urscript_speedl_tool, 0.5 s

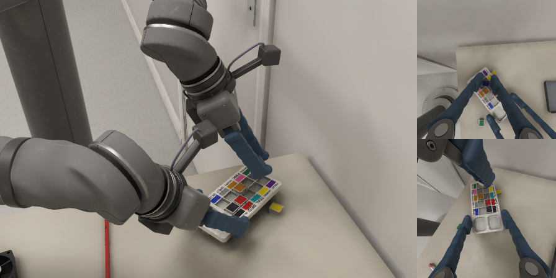R 2 506 477, 43 75 50, 76 0 -65, 75. L 71 466 545, 46 89 2, 4 1 -100, 18. Camera 1350, -1 61 79, 100 2 0

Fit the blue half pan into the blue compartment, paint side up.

speedl(in_tool([0.000, 0.000, 0.000, 0.00, 0.00, 0.00]), a=5) # right
rq_move(119) # right
speedl(in_tool([-0.070, 0.065, -0.014, -0.49, 0.08, 0.89]), a=5) # left
rq_move(226) # left
